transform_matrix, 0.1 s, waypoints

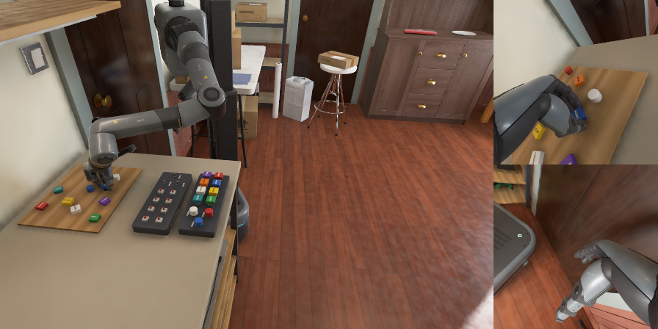R 28 -368 568, -25 1 -97, 97 0 -25, 96, tips 17 -13 122, 29 106 123, 6 107 125, -18 107 121. L 438 429 826, 2 -2 -100, -53 85 -3, 24, tips 17 -25 124, 25 -66 125, 6 -66 125, -13 -40 67. Base. Camera 271 1337 1468, -30 -76 -58, -93 36 1
right matrix: 0.000 0.969 -0.247 0.028 1.000 0.002 0.007 -0.368 0.007 -0.247 -0.969 0.568; gripper: 0.096; thumb: 0.017 -0.013 0.122; index: 0.029 0.106 0.123; middle: 0.006 0.107 0.125; ring: -0.018 0.107 0.121
left matrix: -0.851 -0.525 0.020 0.438 -0.526 0.850 -0.018 0.429 -0.007 -0.026 -1.000 0.826; gripper: 0.024; thumb: 0.017 -0.025 0.124; index: 0.025 -0.066 0.125; middle: 0.006 -0.066 0.125; ring: -0.013 -0.040 0.067
base: 0.000 0.000 0.000

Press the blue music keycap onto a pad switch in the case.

left gripper: 0.008; thumb: 0.018 -0.038 0.120; index: 0.025 -0.060 0.123; middle: 0.006 -0.061 0.123; ring: -0.013 -0.040 0.064
